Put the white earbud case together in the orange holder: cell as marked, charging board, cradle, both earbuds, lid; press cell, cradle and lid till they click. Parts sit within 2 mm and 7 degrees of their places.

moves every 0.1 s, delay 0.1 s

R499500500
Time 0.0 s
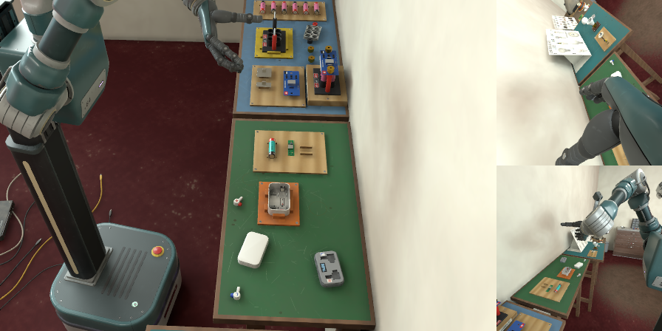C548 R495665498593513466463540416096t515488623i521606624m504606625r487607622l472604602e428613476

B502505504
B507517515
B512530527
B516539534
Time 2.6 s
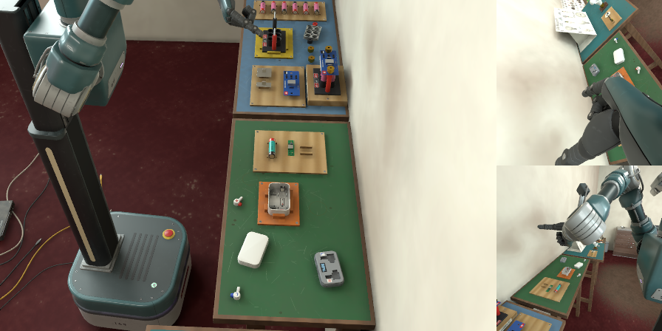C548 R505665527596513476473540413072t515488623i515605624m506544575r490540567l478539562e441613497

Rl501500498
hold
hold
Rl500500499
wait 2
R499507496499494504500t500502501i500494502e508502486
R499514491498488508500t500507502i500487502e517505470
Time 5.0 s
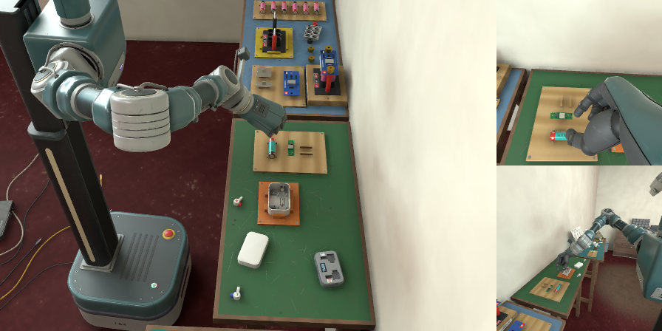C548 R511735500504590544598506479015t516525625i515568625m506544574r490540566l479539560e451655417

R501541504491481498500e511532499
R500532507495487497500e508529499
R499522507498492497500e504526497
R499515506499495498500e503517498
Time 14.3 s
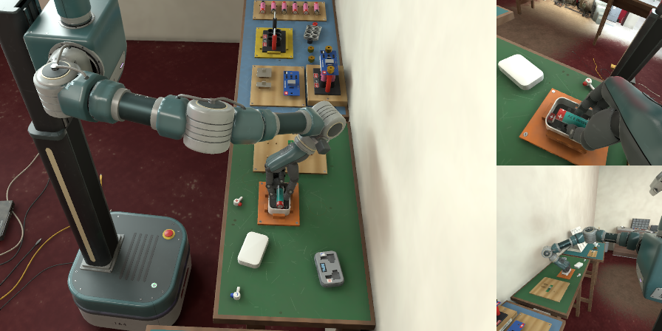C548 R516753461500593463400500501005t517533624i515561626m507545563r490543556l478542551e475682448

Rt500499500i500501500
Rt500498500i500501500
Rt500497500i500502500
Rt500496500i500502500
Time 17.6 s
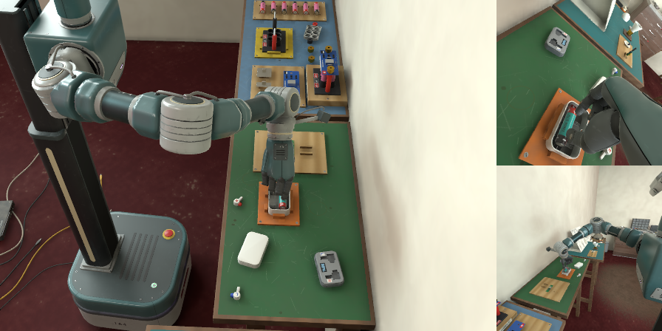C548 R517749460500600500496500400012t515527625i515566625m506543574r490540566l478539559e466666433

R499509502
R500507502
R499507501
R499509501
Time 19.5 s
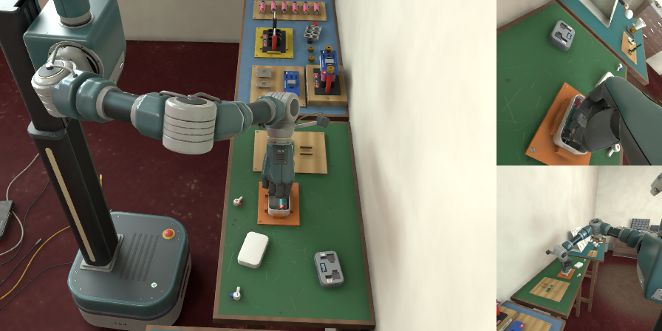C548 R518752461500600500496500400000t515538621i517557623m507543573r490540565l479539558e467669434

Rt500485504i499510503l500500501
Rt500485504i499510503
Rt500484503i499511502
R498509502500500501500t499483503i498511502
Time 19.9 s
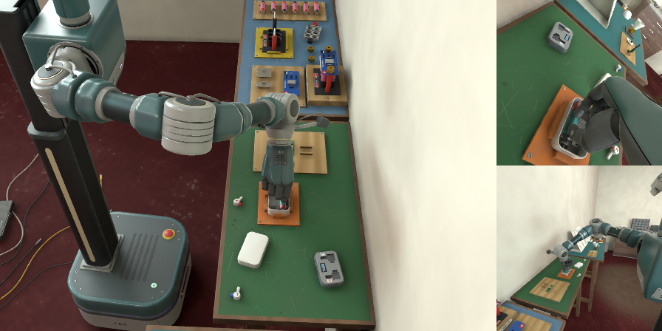C548 R518752460501600500495500400005t515533623i516562625m507543574r490540566l479539560e467668434

Rt499483503
Rt500483503i499509502
R497507502t500481502i499510501
R497503502t500481501i499509500
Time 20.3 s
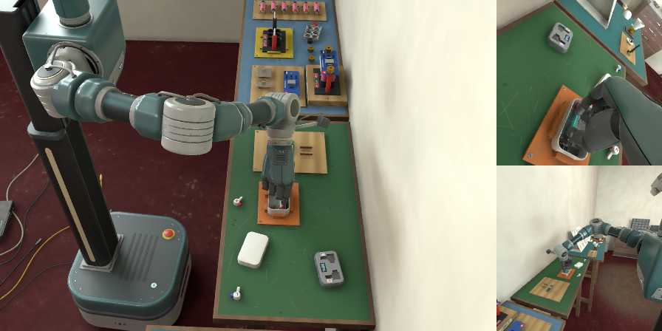C548 R518752460500600500495500400013t515528625i515568626m507543574r490540566l479539560e467668434

R497497502t500482501i499508500
R498489503i500502500
R498485502t500499500i501495500
Rt500511499i501493500
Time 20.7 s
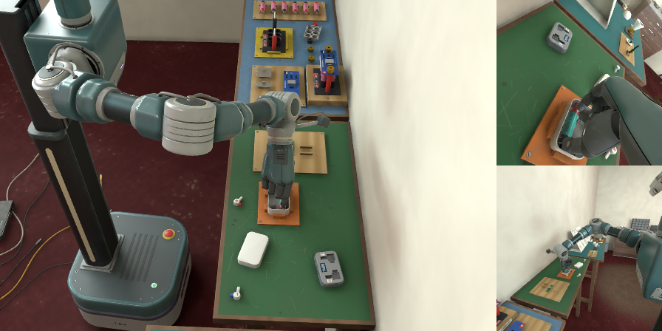C548 R517748461500600500495500400032t515512626i515574626m507543574r490540566l479539560e467666433

R499497501t500513499
Rt500510499
hold
Rt500501500i500501500
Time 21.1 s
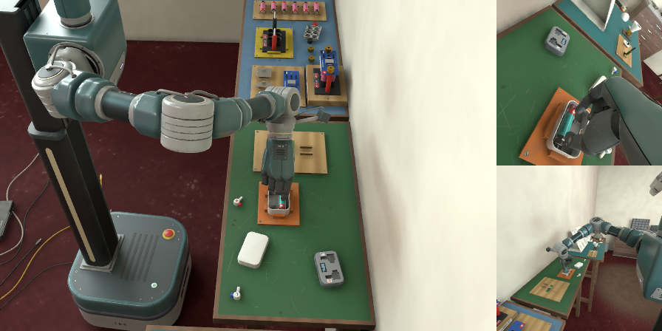C548 R517748461500600500495500400016t515525625i515569626m507543574r490540566l479539560e467666433

Rt500493501i499509501
Rt500480502i499522501
Rt500470500i500530499
Rt500471497i501526497
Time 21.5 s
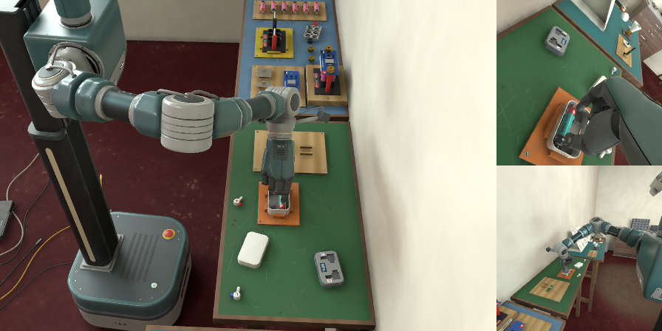C548 R517748460500600500495500400047t515505627i514591627m507543574r490540566l479539560e466666433

hold
hold
hold
hold
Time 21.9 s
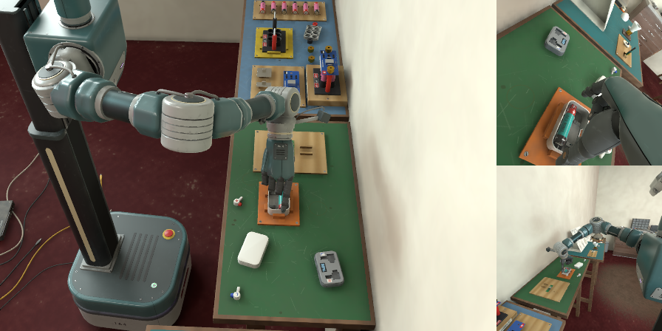C548 R517748460500600500495500400072t515488623i516605624m507543574r490540566l479539560e466666433

hold
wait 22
R500493507t500503501i499491502
R502487515500500501500t500509502i499486502
R504488523500500502500t500511501i500484497
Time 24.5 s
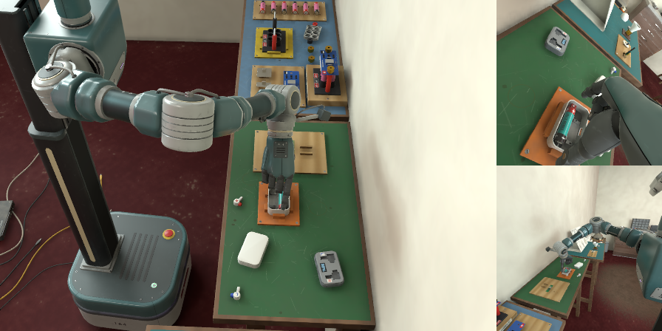C548 R518744464499600500495500400060t515494625i515594626m507543574r490540566l479539560e467665435

R506493527500501502500t500512501i500489493
R506497530500501502500t500509498i500490486
R506500530500500502500t500509492i501490486
R506501530500500502500t500511484i501490490
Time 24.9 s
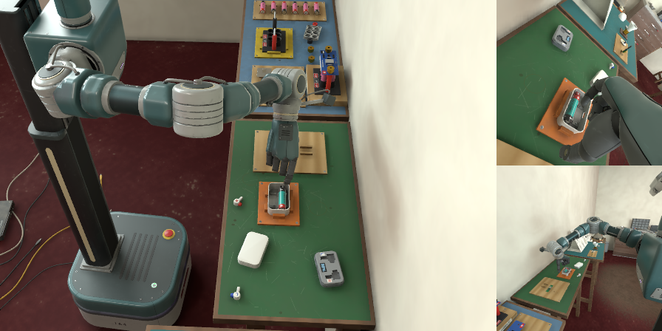C548 R521744477495600500495500400037t515508620i516577610m507543574r490540566l479539560e472666445

R506501530500500502500t501510485i501497496
R505502530501500502500t501511490i500498499
R505503530501500503500t499501501i500497499
R506503529t499504502i501491498m500500498r500501498l500500498
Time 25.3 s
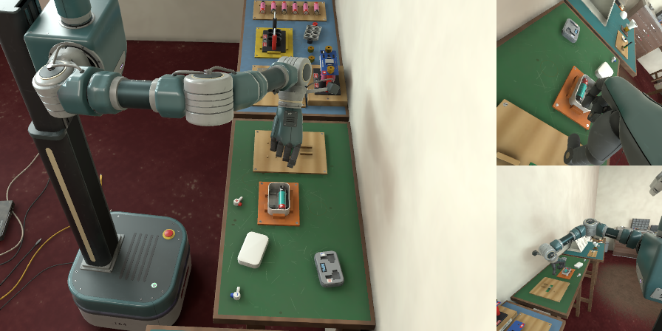C548 R523744488492600501494500400025t516518608i516574607m507543574r490540566l479539560e476669456

R506504530500500502500t500501498i500499500m499500500r500501500l501500500
R505505530500500502500t501501496m500500501r500500501
R505505529500500502500l500500501
R504507527500500502500t500500499i500500501
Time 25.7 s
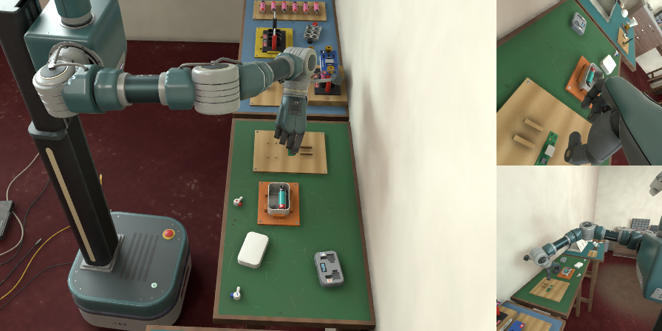C548 R526747502488599500494500400024t516518607i517573607m506543574r490540566l479539560e479673469

R504509525t500506498i501494498m500500498r500500498l500500498e503521526
R502510518500500501500t500502500i500501500m499500500r499500500l501500500e501521517
R500510509i500502500l500500501e501515510
R499505503m500500501r500500501l500500501e500507504
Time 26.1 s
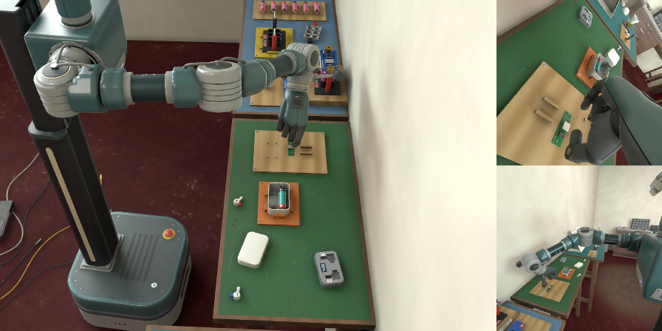C548 R526751508486599500494500400021t516521606i517572607m506543574r490540566l479539560e479680477

R498502501
hold
hold
R498506501t501503500i500498500
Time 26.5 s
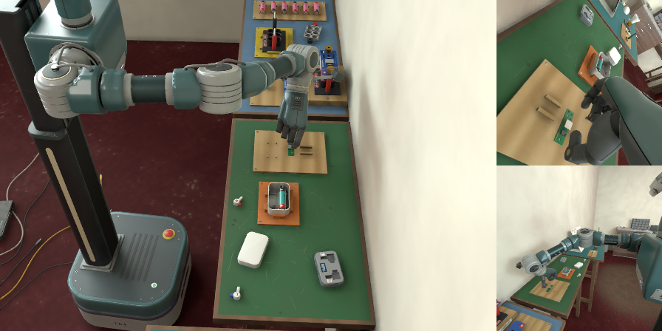C548 R526751508487599501494500400022t516521606i517573607m506543574r490540566l479539560e479681477

R496513500501501500500t501505500i500495500e500518497
R495516500e499524495
R496516500i500496500e498524497
R497512501t500502500e498517500
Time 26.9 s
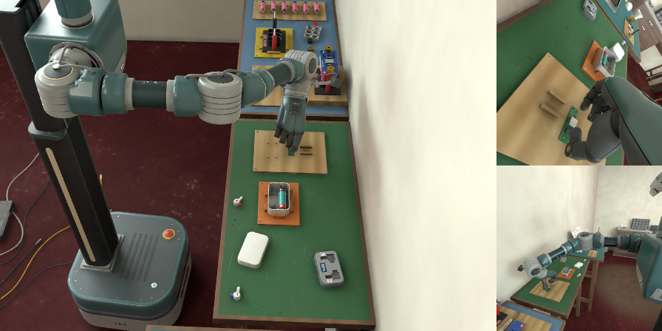C548 R525758508486599502493501400014t517526606i517567607m506543574r490540566l479539560e479689475

R497508501t500502500e499511501
R498504500t500500499i500498499m500500499r500500499l500500499
Rt501500500i500500501m500501500r499500500l501500500
Rt500500499i500499500m500501500r500500499
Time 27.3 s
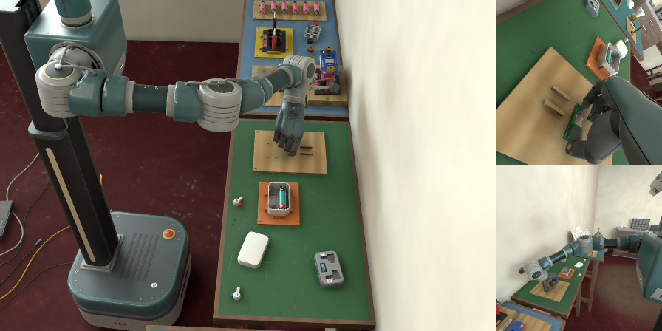C548 R525760508486599501493501400013t518527606i517567608m506544574r490540566l479539560e478692475

R499499501t500503499i500496499m500500498r500500498l500501498
Rt500504500i501495500m500500501r500500501l500501500
Rt500504501r500500501l500500501
Rt500503501i500496501
Rt500502500i500495500
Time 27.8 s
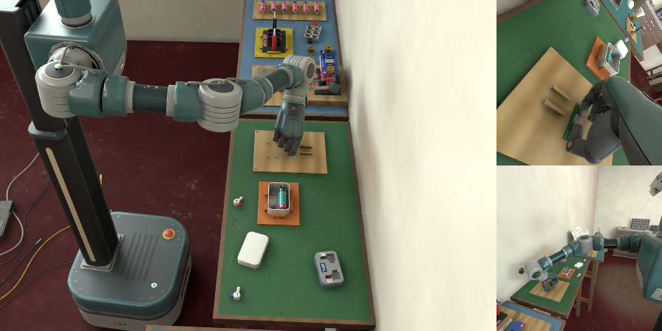C548 R525760508486599501493501400006t517531606i518561608m506544575r490540566l479539560e478691475

Rt500502500i500495500
Rt500503500i501495500
Rt500503500i501495500
Rt500501499i500498499m500500499l500500499
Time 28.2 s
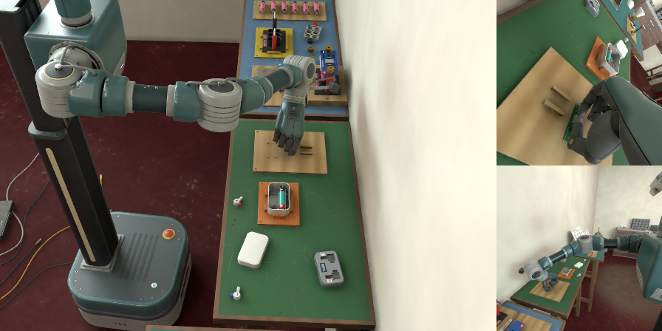C548 R525760508486599501493501400003t517533607i519557609m506544575r490540566l479539560e478691475

Rt501503497i501496497m500500497r500500498l500500498
Rt501506496i501494495r500500497l501500497
Ri501494496m500500497r500500497
Rm500500497r500500497l501501497
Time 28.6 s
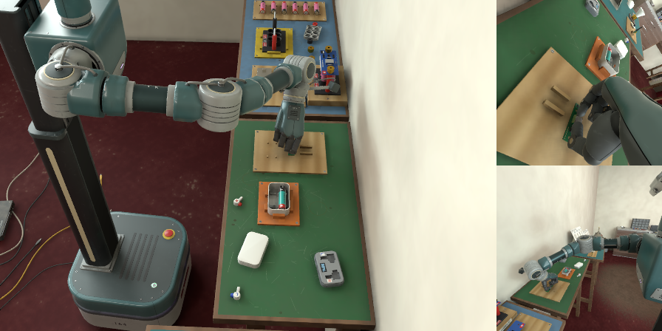C548 R525760508486599501493501400002t518533606i518558608m506544572r490540564l479539557e478691475

Rm500500497r500500497
Rm500500497r500500497l500500498
Rm500500497r500500497l500500498
hold
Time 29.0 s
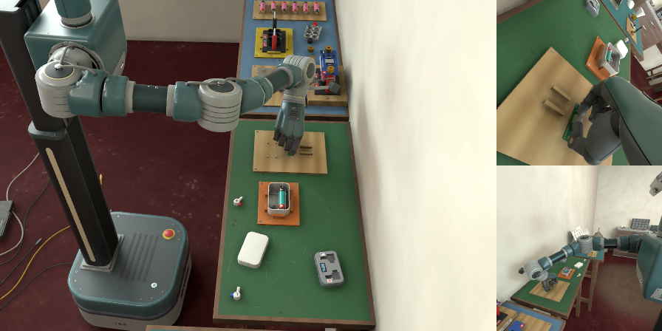C548 R525760508486599501493501400002t518533606i518558608m506544568r490540560l479540555e478691475

Rt500505497m500500497r500501497l500501498
hold
Rm500500497l500501498
hold
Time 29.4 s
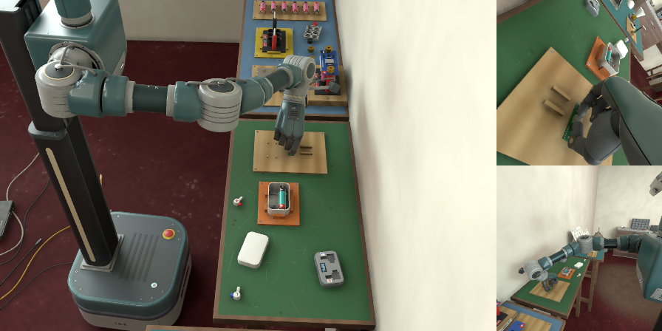C548 R525760508486599501493501400002t518533606i518558608m506544563r490541557l478541551e478691475

R498500500m500501498r500501499l500501499
hold
hold
Rr499502499
R499498501
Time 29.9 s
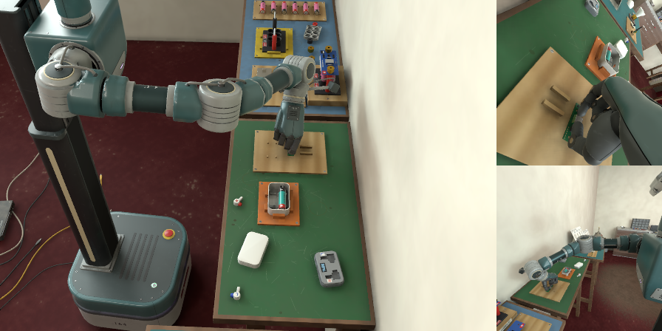C548 R525760508486599501493501400003t518533606i518558608m506545562r490543556l478542551e478691475

R499494501
R499487499
R498480495
R495476485e500482481
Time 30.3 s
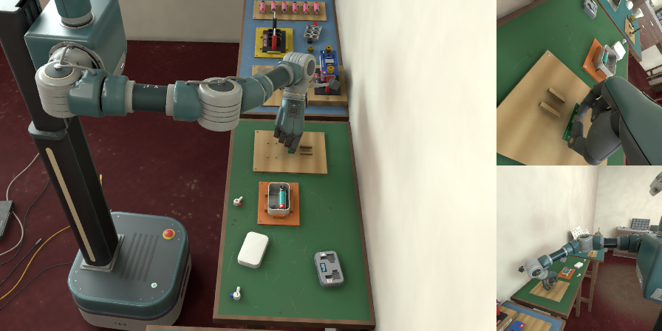C548 R524754506487599502494501400003t518533607i518558608m506545562r490543556l478542551e479688473

R490477471e499470469
R487482460499499500500
R485489455e491467461
R484495453e489472462
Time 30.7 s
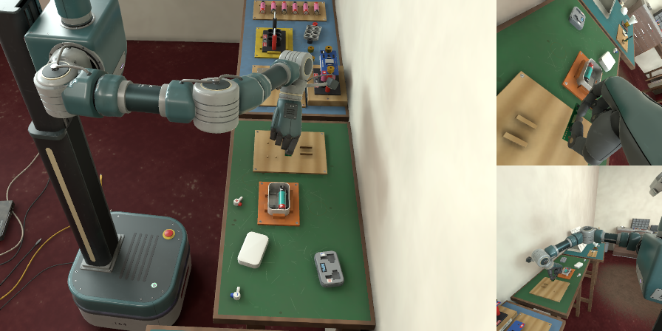C548 R520748491487599501495500400003t518533607i518558608m506545562r490543556l478542551e477676457

R484497453e486475463
R484500454e485483465
R484501455500499500500
R486504460
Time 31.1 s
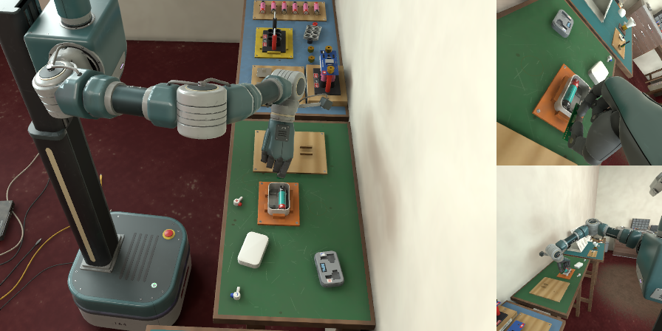C548 R514747471487599501495500400003t518533607i518558608m506545562r490543556l478542551e470667440

R489506468
R492508479
R495509489
R497507496499500500500
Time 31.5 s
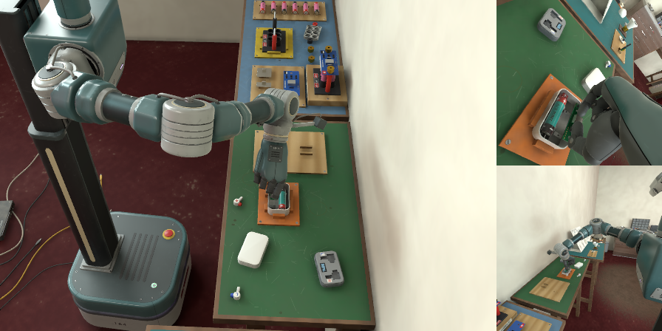C548 R510751460487599501495500400003t518533607i518558608m506545562r490543556l478542551e466668432

hold
R499500501
hold
hold
R499505501500500499500
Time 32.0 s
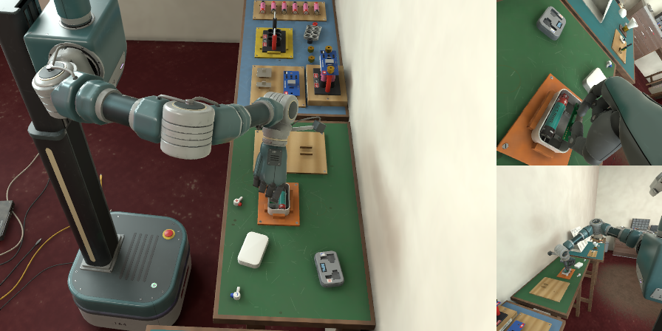C548 R510752460487599500495500400003t518533607i518558608m506545562r490543556l478542551e466669432

R499509500501500498500
R499510500501500498500
R499507501
R499504502
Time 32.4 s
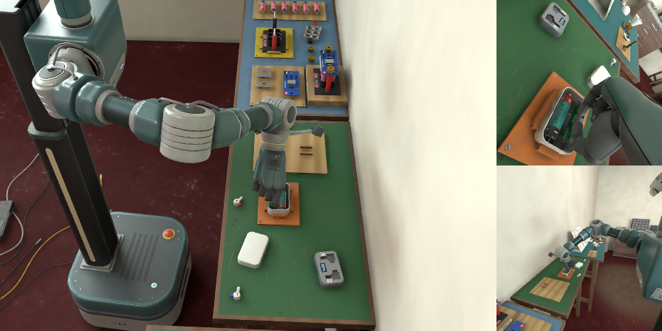C548 R510756460489599502495501400003t518533607i518558608m506545562r490543556l478542551e466671432

R499503502
R499503501
R499502501
R499502501
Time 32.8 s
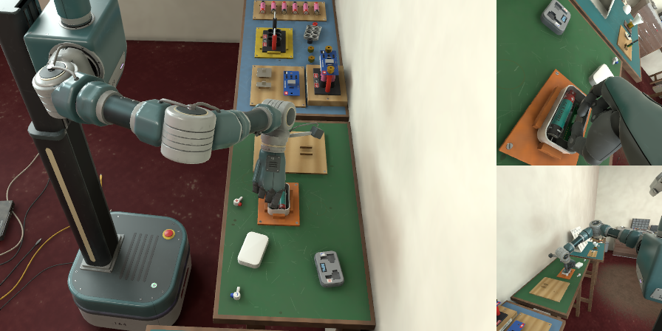C548 R510757460489599501495501400003t518533607i518558608m506545562r490543556l478542551e467672432

R499502501
R499502501
R499502501
hold
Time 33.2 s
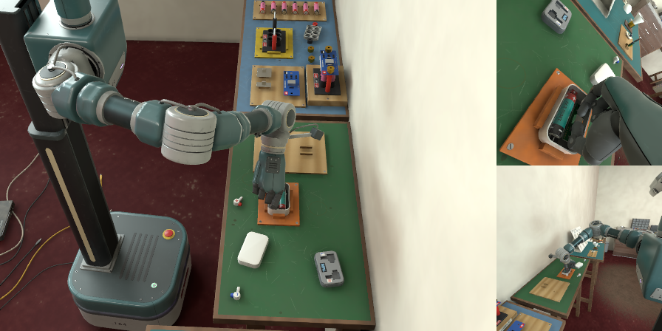C548 R510758460489599502495501400003t518533607i518558608m506545562r490543556l478542551e467672432

R499501501
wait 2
Rt500504498i501495497
Rt500501499i500498499
Rt500499500i500501500
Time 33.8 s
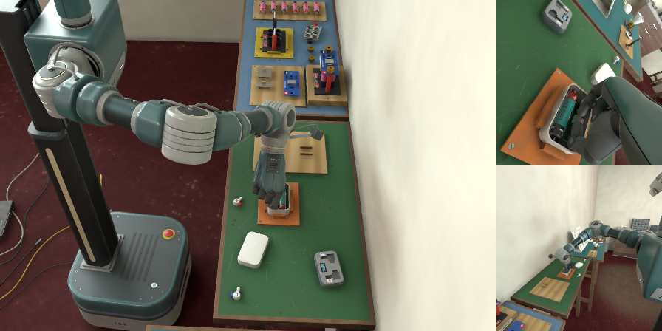C548 R510758460489599501495501400003t518533607i518558608m506545562r490543556l478542551e467672432

Rt500498500i500502500
Rt500497500i500503500
Rt500496500i500504500
Rt499494501i499508501m500499502r500499501l500499501
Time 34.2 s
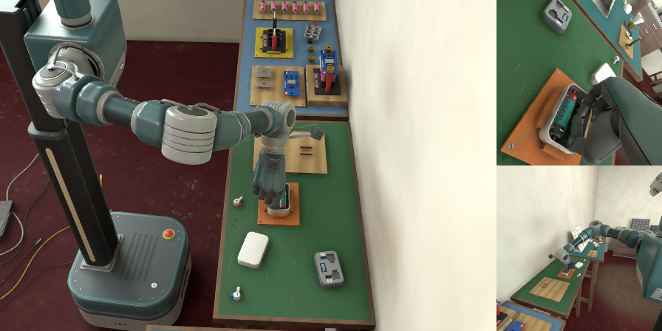C548 R510758460489599501495501400004t519533606i519558607m506545562r490543556l478542551e467672432

Rt499493501i499509501m500499506r500499502l500500503
Rt498492501i498510501r500498506l500499504
Rt498491502m500500506r500499504l501497504
R498501501t498490502i498510502m500500506r501497504l501498505
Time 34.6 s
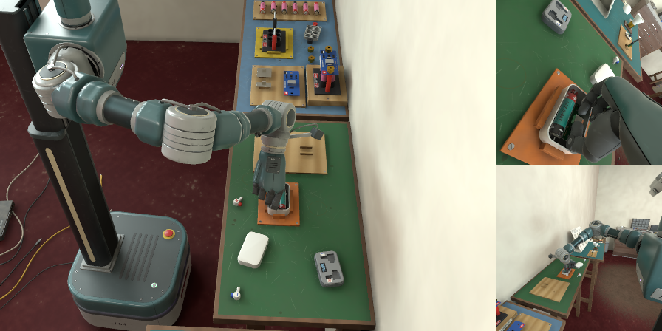C548 R510758460489599501495500400004t519533605i518560606m506544568r490541560l478541554e467672432

R498498501t497489502i498510503m500500505r500498503
R498494501t498493502i499505502r500500505l501500503
R498489501t498499500i500497500m499500500r500501502l501500501
R498484501t500507497i502490496m500500497r500501499l500501498
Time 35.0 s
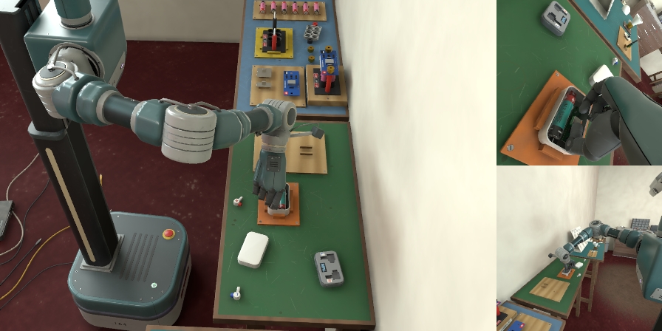C548 R510756460489599501495501400011t518528606i518565607m506544573r490540565l479539559e466671432

R499480501t501514494i503485493r500500497l501500497
R499480502t500498502i499505502m500500502r500500502l500500501
R499487501m500500502r500500502l500500502
Rm500500502l500500502
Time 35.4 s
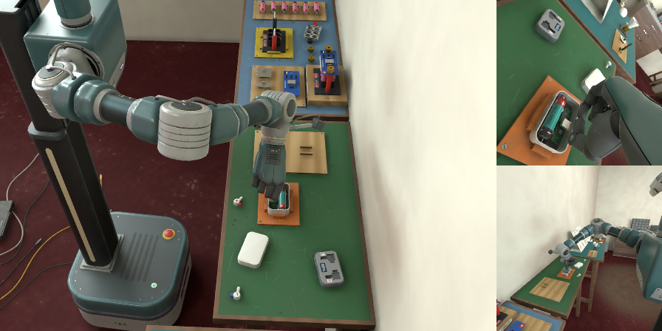C548 R510748460489599502495501400001t518534604i519558605m506543572r490540564l479539558e465667430

Rt500497501m500500501r500500501
hold
Rm500500501
hold
R499499502
hold
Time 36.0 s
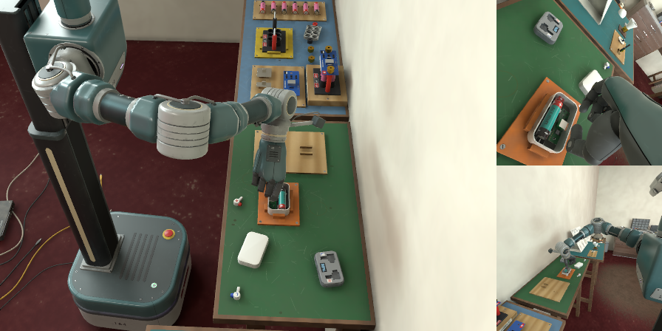C548 R510748460489599502495501400010t518529607i518565608m506543574r490540566l479539559e465667430

R500500502
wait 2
R499499501
Rt500499501i500501502
Rt500493509i498509511
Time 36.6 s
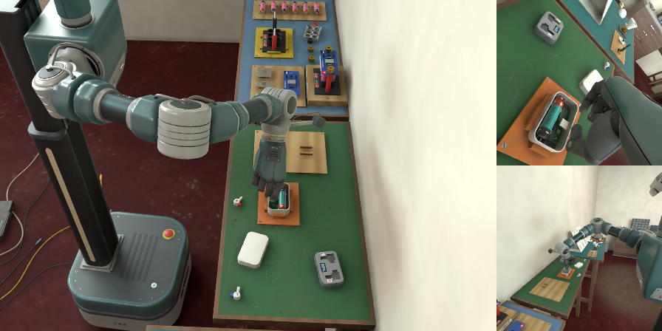C548 R510748460489599502495501400011t518528607i517566609m506543574r490540566l479539559e465667431

Rt501480517i497524517
Rt501468515i498532513
Rt500470507i500525504
Rt498479500
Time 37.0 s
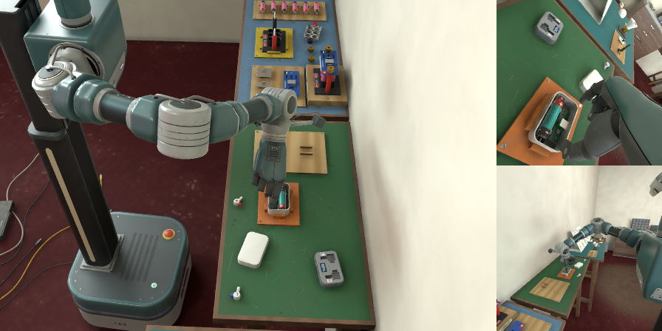C548 R510748460489599502495501400058t518498625i515599625m506544574r490540566l479539559e465667431

Rt497490498i501507498
Ri500505499
hold
hold
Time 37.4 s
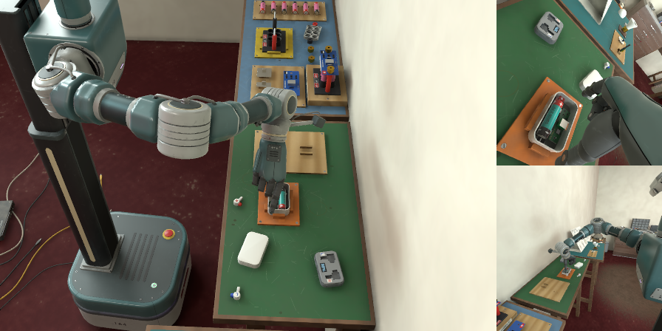C548 R510748460489599502495501400072t516488623i515606624m506544574r490540566l479539559e465667431

hold
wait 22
R501493495499500497500t500502501i500498501
R504487488499499494500
R507488477499497489500
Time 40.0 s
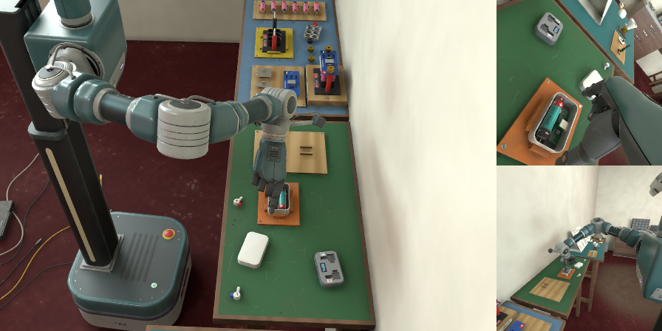C548 R512745457493600501496501400070t515489623i515604624m506544574r490540566l479539559e463665428

R511492468499496485500
R512497463499496483500
R513500463500497483500
R513502463500496483500
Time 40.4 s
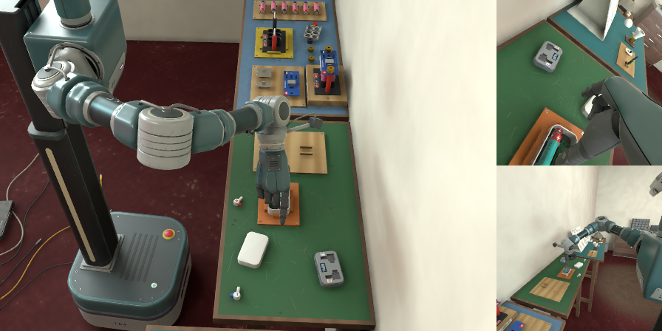C548 R517744444514599501501500400069t515490624i515604624m506544574r490540566l479539559e454664417

R514504463500496482500
R513505463500496482500e472517474
R513505463500496482500
R515506463500496482500
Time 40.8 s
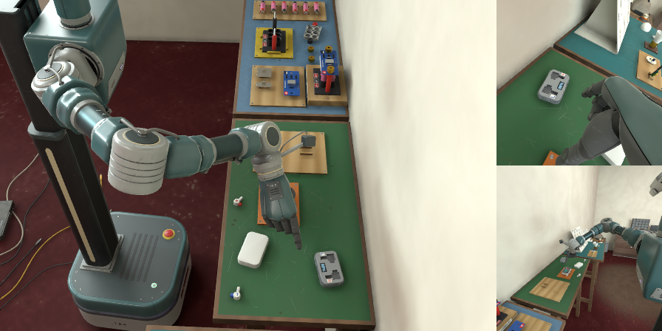C548 R525745428539592503507501400069t515490624i515604624m506544574r490540566l479539559e442670406

R516508464501497483500
R514509470501497486500
R512509477500498489500
R510508487500499492500
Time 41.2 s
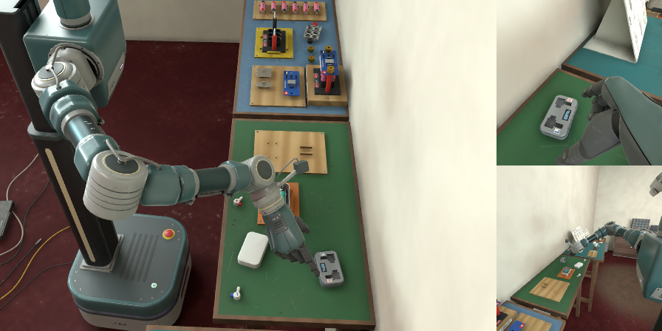C548 R532749413558581507512500401069t515490624i515604624m506544574r490540566l479539559e436675401

R508507494
R504504499500500498500
hold
hold
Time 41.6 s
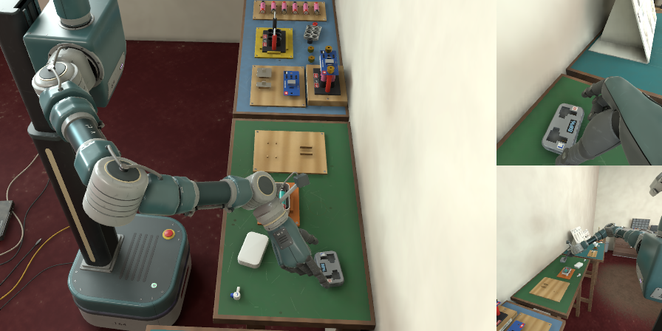C548 R536751411562578507512500401069t515490624i515604624m506544574r490540566l479539559e437677402

hold
hold
R504504502
R508510502
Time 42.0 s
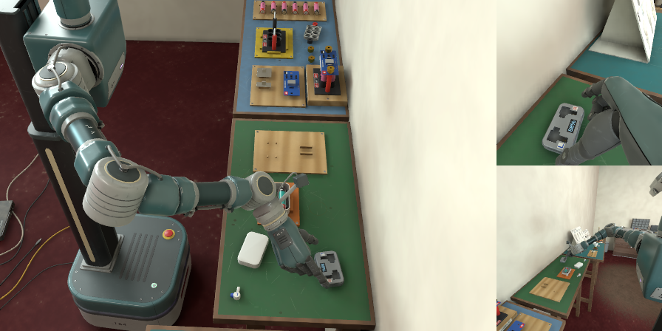C548 R537753411562578507512500401069t515490624i515604624m506544574r490540566l479539559e437678402

R510513503501500501500
R509512503
R507508502
R504505501
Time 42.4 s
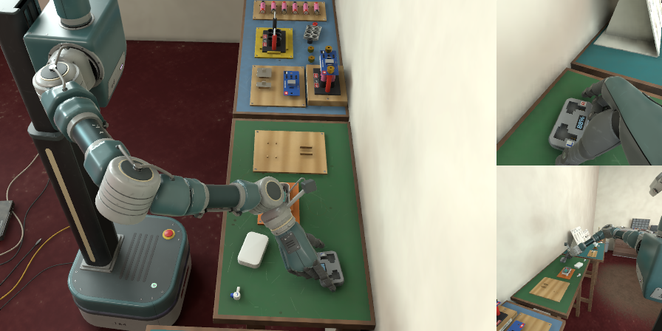C548 R541757412562578508512501401069t515490624i515604624m506544574r490540566l479539559e442680405

R501502501
hold
hold
Rt500507501i500492501
hold
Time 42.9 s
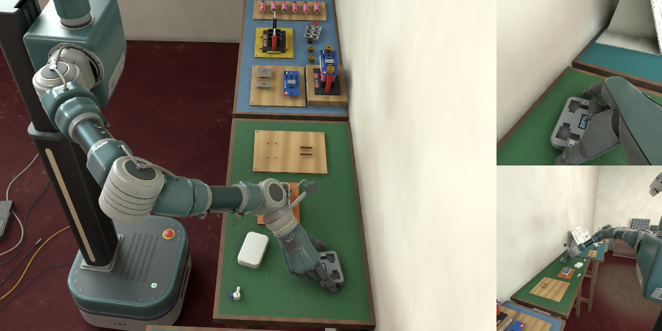C548 R541758411562578508512501401065t516492624i515601625m506544574r490540566l479539559e442681405

Rt500506500i500493500
hold
Rt499505501i500494501m500500499
Rt500511502i500489502m500500497r500500498l500500498
